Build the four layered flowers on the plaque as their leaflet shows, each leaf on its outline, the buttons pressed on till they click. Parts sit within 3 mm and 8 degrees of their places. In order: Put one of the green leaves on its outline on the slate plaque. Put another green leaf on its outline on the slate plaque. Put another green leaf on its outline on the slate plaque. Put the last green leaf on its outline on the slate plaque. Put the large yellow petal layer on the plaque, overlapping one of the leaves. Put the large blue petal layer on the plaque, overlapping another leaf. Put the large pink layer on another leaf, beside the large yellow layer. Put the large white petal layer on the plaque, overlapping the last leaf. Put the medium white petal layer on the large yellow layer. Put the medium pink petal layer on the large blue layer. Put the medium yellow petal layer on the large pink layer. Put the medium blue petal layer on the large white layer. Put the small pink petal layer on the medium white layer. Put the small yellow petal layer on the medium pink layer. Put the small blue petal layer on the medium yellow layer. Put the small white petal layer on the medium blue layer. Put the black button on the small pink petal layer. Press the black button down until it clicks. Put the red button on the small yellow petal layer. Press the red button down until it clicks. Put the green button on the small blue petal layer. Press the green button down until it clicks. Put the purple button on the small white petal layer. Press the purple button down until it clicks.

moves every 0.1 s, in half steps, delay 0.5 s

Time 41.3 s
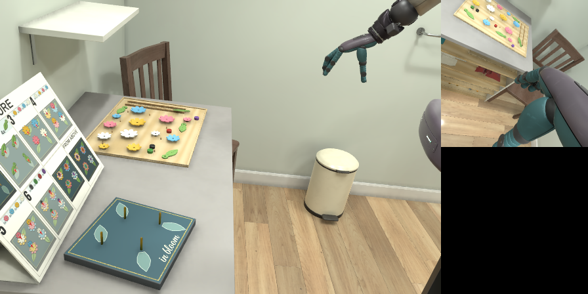C528 R607584539500600500405500530096t515488623i521606624m504606625r487607622l472604602e669470483

hold
B501498502
B505493507
R500500500 B511485514
B517477522
B522470529
B527463536
B532458542
B536453547
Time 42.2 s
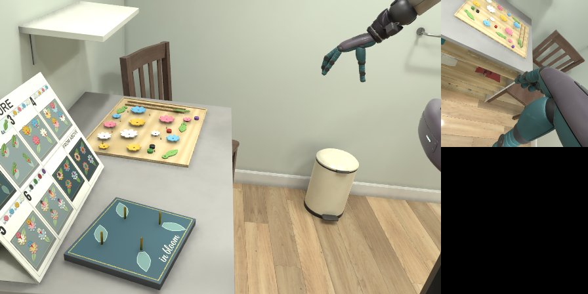C528 R603584541500600500404500528096t515488623i521606624m504606625r487607622l472604602e668470486

B540449550
B542446554
B544444556
B545443558
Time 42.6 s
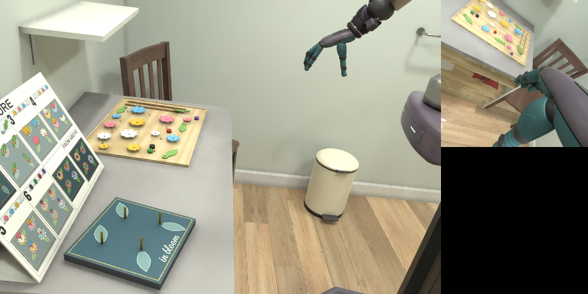C528 R589584551500600500402500519096t515488623i521606624m504606625r487607622l472604602e657470503

B546442558
B545443558
B543445556
B541448553
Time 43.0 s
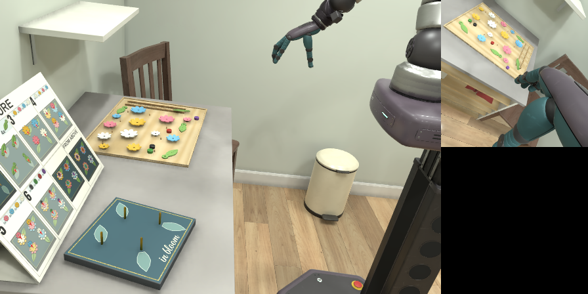C528 R562584564500600500400500504096t515488623i521606624m504606625r487607622l472604602e637470527

B538451549
B534455544
B530460539
B525466533
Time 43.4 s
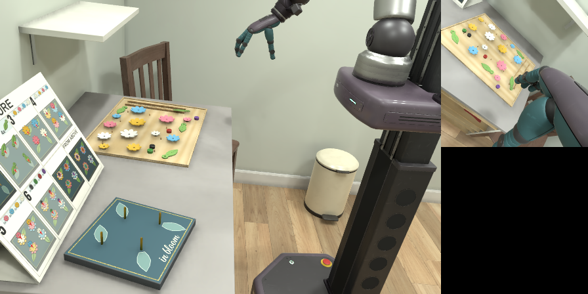C528 R528584574500600500401500485096t515488623i521606624m504606625r487607622l472604602e612470549

B520473527
B515480520
B509488512
hold
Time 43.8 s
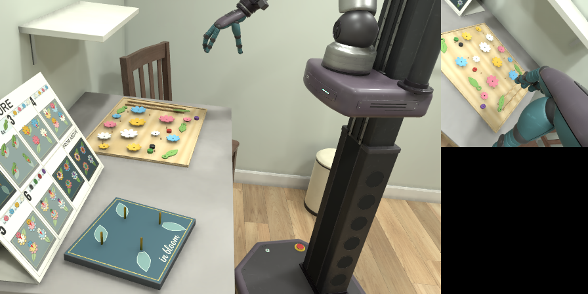C528 R507584577500600500403500474096t515488623i521606624m504606625r487607622l472604602e590470563

hold
hold
hold
hold
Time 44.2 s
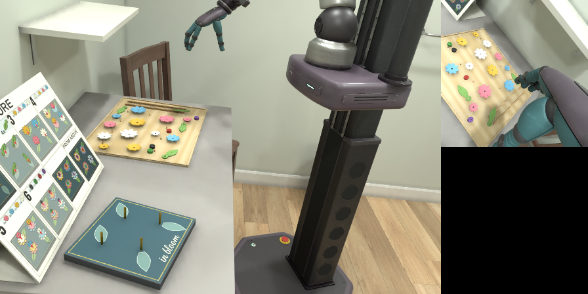C528 R495584577500600500405500468096t515488623i521606624m504606625r487607622l472604602e579470568

hold
hold
hold
Rm500498500
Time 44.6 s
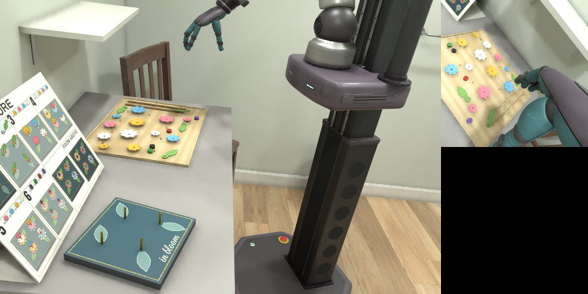C528 R496584577500600500405500469096t515488623i521606624m504606625r487607622l472604602e579470568

Ri498500500m500481499r500489501l500498501
Ri496500500m500456485r500458494l502476507
Ri495500500m502444462r502436467l506446496
Rm502458456r503448447l507438468
Ri498500500m502481468r502475456l504461454
Rl502488462
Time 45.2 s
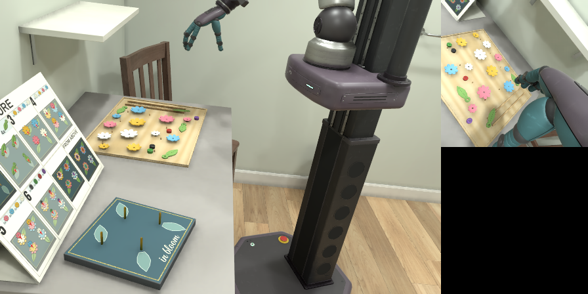C528 R495584577500600500405500468096t515488623i521606624m504605625r487606622l472604602e579470569

Rm500499494l500500484
Rt500501500i500499500m500500495r500501495l501501494
R500504493500502500500t500511501i500489501
R497512482500504500500t500514501i500488501
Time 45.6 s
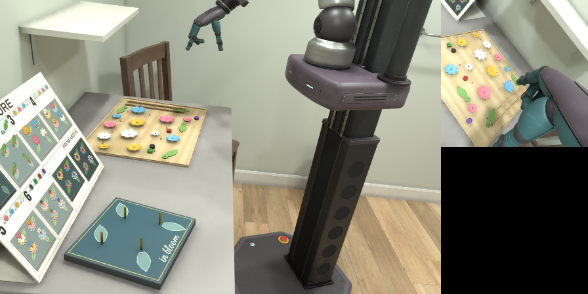C528 R495584577500600500405500469072t515488623i516604624m506545586r490540581l478542587e579470569

R493532460500512500500t500514499i499485495
R486552435500520500500t500511493i500486488
R480570414500528500500t500513485i500486483
R476584398500534500500t500511485i501489488
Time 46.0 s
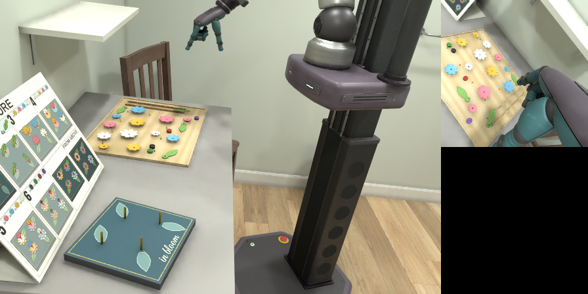C528 R495584577500600500405500469070t515489623i516604624m506543575r490539568l479539560e579470569

R475590391500540500500t501512489i501491494
R475592388500544500500t501505495i501497499
R475592388503546500500t501505498i500499499
R474592387503546500500t501506498i501496498m500500498r500500498l500500499
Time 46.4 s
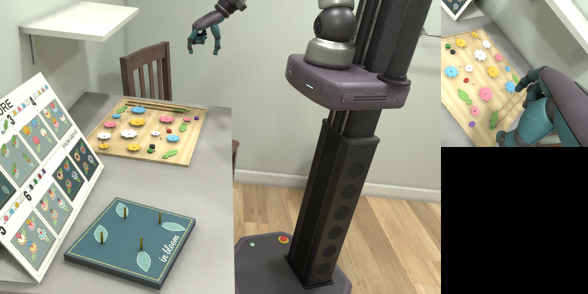C528 R493591569500600500403500477038t515509618i516581614m506543574r490540567l479539559e576472571

R474592387503548500500t500501499i500497499m501500500r500500499l500499500e342636537
R474592387501548502500t500504499i501494499m500500498r500501498l500500499
R474592387501548502500t500498501i500501501m500500501r500500501l500500501
R474594387501546502500t500502500i500498500m499500500r500501500l501500500
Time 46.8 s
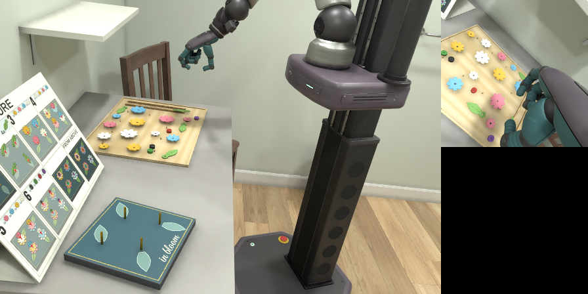C528 R490603554500600499400500496024t516519607i517573608m506543574r490540567l479539559e563484583

R477594387503544500500t500499501i499503501m500500502r500500501l500500501e344638417
R478594388503542500500t500499500m500500501e363636405
R480588394502538499500
R482580406500534500500
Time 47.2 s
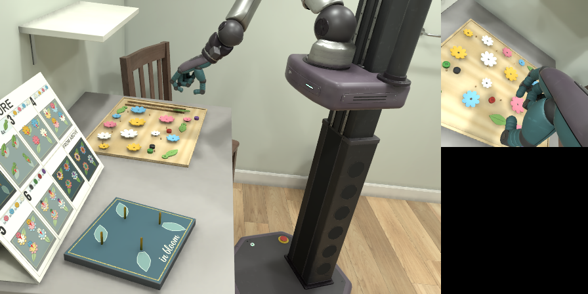C528 R484620535500600499403500525018t517523606i517569607m506543573r490540565l479539559e538505587

R486564425500526500500
R491548449501518502500
R495530471
R499516486
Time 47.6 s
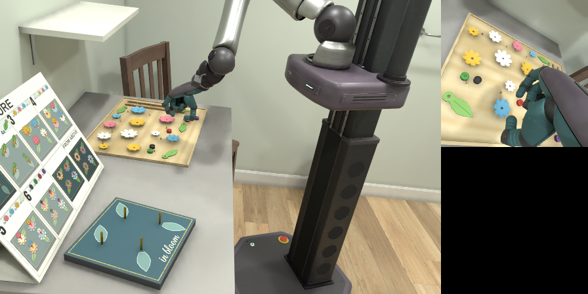C528 R481633519500600500410500544020t517522606i517571607m506543574r490540566l478539559e516526574

R498506494500502500500
hold
hold
hold
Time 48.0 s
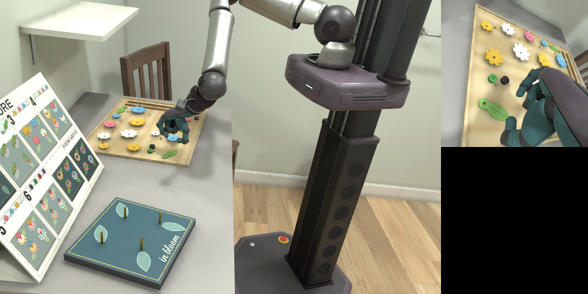C528 R478643508500600500417500556021t517522606i517572608m506543574r490540566l478539560e507537563

hold
hold
hold
R504498502
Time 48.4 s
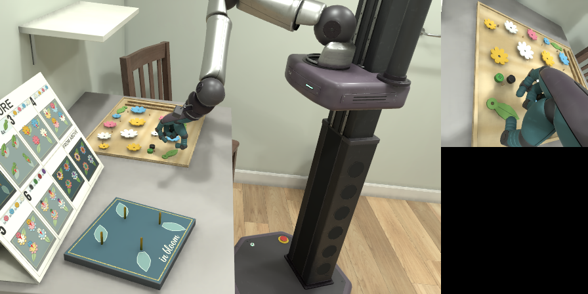C528 R478644506500600500418500557021t517522606i517572608m506543574r490540566l478539560e507538562

hold
hold
R503498500
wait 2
R502512503
R504526505500498500500e498522501
R504538505e497534500
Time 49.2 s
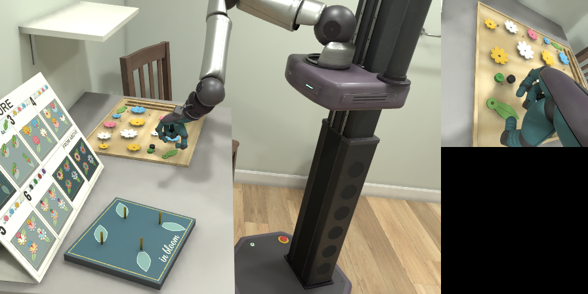C528 R478644507500600500418500557021t517522606i517572608m506543574r490540566l478539560e507538562

R502542503
R502536503
R501526502
hold
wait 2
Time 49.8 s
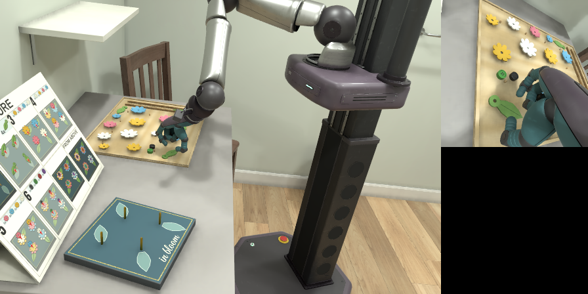C528 R478649507500600500418500557021t517522606i517572608m506543574r490540566l478539560e507541562

Rt501505500i501495500
hold
Ri501495500
Rt500502500i500495500
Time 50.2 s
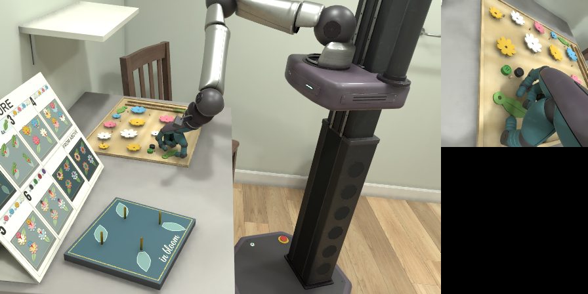C528 R478652507500600500417500556021t517522606i517572608m506543574r490540566l478539560e506544561

Rt500501500i500495500
Rt500502500i500495500
Rt500499500i500499500
R503500500t500502499i501497499m500500499r500500499l501500499
Rt500505498i501494497m500500497r500500497l501500497
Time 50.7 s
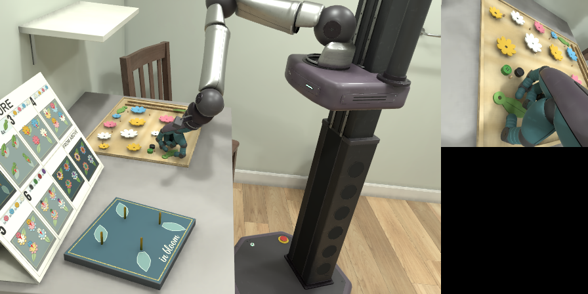C528 R478652507500600500417500556014t518526606i518567608m506543574r490540566l478539560e506544561

Rt500507497i501493496
Rm500500497r500500497
Rt501508497i502491496m500500497r500500497l501500498
Ri502490496m500500497l501501498
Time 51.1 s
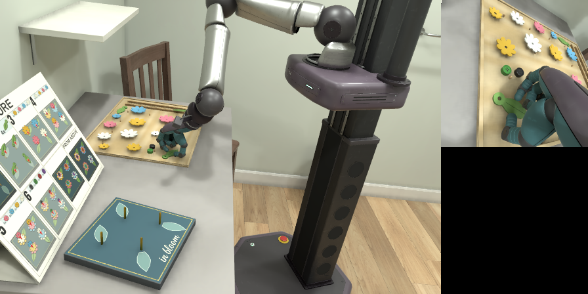C528 R478652507500600500417500557012t517526607i518564608m506543574r490540566l478539559e506544561

Rt500508497m500500497r500500497l501501498
Rm500500497r500500497l500500498
hold
Rm500500497r500501497l500500498
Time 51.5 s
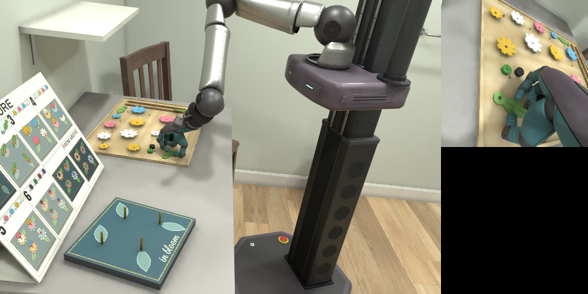C528 R478652507500600500417500556012t518528607i518564608m506543570r490540562l479539556e506544561

hold
hold
R502484499501498502500m500501498r499501499l500501499
R501468494
